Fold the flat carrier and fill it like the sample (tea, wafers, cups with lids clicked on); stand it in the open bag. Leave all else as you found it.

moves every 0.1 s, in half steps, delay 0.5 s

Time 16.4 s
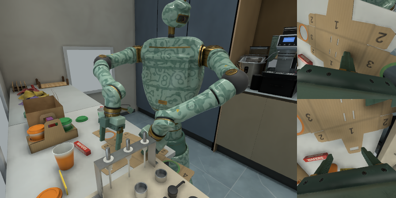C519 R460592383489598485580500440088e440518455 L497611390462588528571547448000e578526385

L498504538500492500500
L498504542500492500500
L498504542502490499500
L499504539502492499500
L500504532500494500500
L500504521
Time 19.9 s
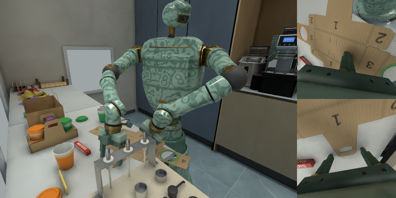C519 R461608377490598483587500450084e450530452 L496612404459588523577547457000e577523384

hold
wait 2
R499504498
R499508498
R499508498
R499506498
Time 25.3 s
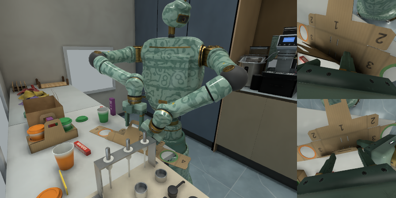C519 R483590413496600492586499449069e431514460 L496612404459588523577547457000e577523384

L499524503
hold
hold
hold
hold
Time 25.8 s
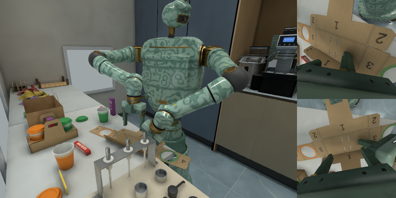C519 R482590414496600492586500449087e431514461 L496612404457587524576550458000e578524384

R502496492
R498490483
R485472465
R470454446
R460438431
R459434434
R475444471503502496500
R500460512507500496500
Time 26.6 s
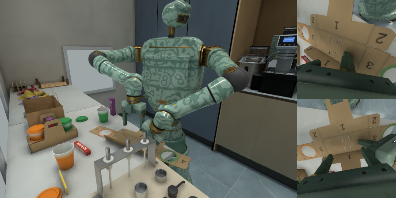C519 R481590413496600493587500450087e431513461 L496612404457587525576550458000e578524384

R529488557511500494500
R551516588512500493500
R560540600514500492500 L499522503
R561552599514500492497
R562558596516500491500
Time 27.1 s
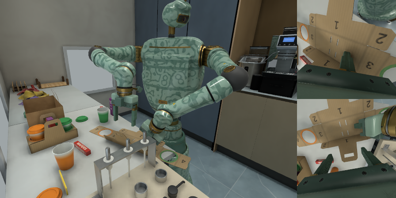C519 R473575401497600494586500450088e432506460 L496612404458588523577548458000e577523384

R561560594516500491500
R556556585513500491500
R549550576511500491500e508548498
R534536552509500495500
R520522532505500497500
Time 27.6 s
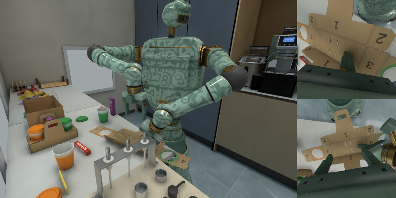C519 R486580422502600504586500450085e429506462 L496612404459588523577547458000e577523384

R509510516504500498500
hold
hold
hold
hold
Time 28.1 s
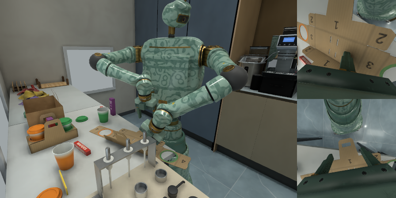C519 R500594443509598515586500450085e432517460 L496612404459588523577547458000e577523384

R501516502
R503534505
R505550509499502498500
R505554509
R501548506
R498536501 L499520503
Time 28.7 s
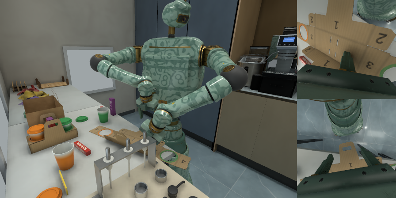C519 R501595446509598517586500450085e432518460 L496612404459588523577547458000e577523384

R499520498
hold
hold
hold
R500502500
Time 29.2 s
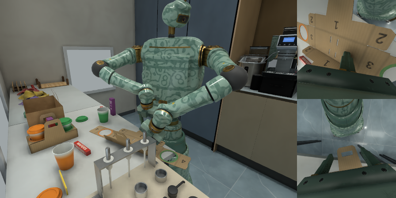C519 R502607447510598516586500449085e434527461 L496612404459588523577547458000e577523384

R500506500
R499510498
R497512499
R498512501
R497508499
R499504498
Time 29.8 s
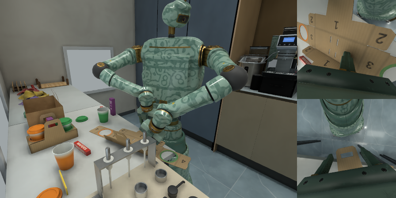C519 R502609447510598516586499449085e434529462 L496612404459588523577547458000e577523384

hold
hold
R499500498502500499492
hold
R499500498500500500492
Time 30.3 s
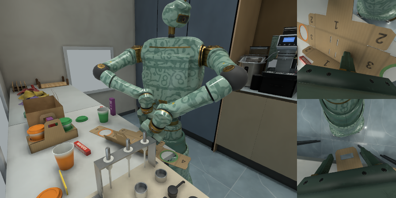C519 R502612447510598516586500449085e434530462 L496612404459588523577547458000e577523384

R498500501
R499500498500500500492
hold
R499500498500500500492
hold
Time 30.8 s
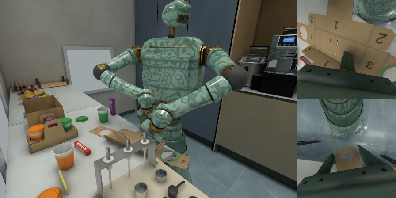C519 R502612447510598517586500449070e435531462 L496612404459588523577547457000e577523384

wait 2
R499484498498500501500
R497466495496500502500
R492446486495500503500
R486434478495500503500
R479432466495500503500
R474438457e486456503 L499522503
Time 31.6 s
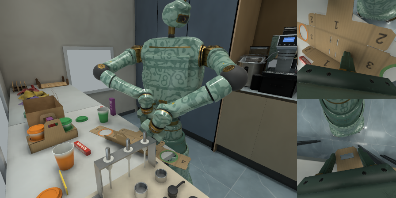C519 R502612447510598516586500449069e435531462 L496612404459588523577547457000e577523384

R469446448
R464456442500500500500
R461466437
R459476434502502499500
R460490435500502500500
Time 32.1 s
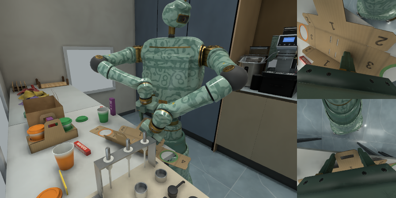C519 R499596443508599514586500449069e432519460 L496612404459588523577547457000e577523384

R465500444
R478504469496500502500
R494504494496500502492
R506502511496500502500
R506502511498500501497
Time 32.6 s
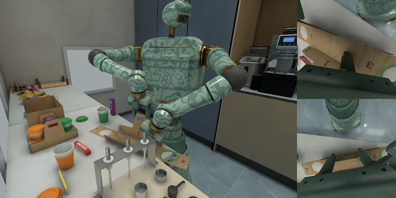C519 R491585428509598515586500449069e430511461 L496612404459588523577547457000e577523384

hold
R497502499500502500497
hold
R497504499
hold
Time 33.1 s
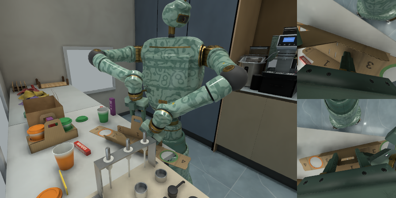C519 R488586425508599513586500449052e431511461 L496612404459588523577547457000e577523384

R497500499
hold
hold
hold
hold
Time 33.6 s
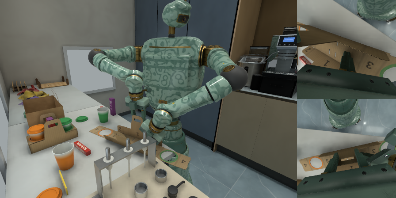C519 R489586425508599512585500448049e430511461 L496612404459588523577547457000e577523384

R510504518496500502500
R520510537495500503500
R529518548495500503500
R532524553
R528524546
R518520533
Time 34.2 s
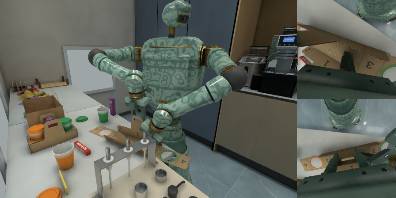C519 R488585425508599512586500448049e430511461 L496612404459588523577547457000e577523384

R509512516
R503504505
hold
hold
R496500497500500500528
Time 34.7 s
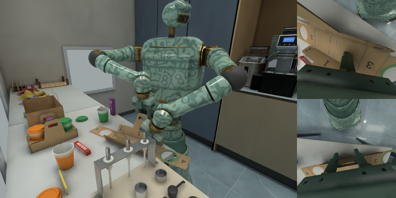C519 R496590437505599509586500448049e431512460 L496612404459588523577547457000e577523384

hold
hold
hold
R499502498500500500523
R500500500
